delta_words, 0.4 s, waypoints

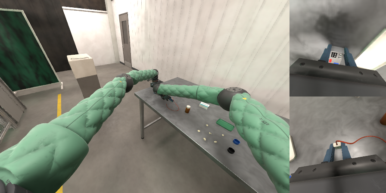R 263 554 775, 72 67 16, 22 0 -98, 22. L 126 558 933, 13 98 -13, 71 0 71, 39. Camera 576, 0 55 83, 100 0 0

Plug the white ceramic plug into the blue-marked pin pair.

R right 1 up 2 tipnear 1 cw 1 tipleft 2 close 22 L right 0 close 39
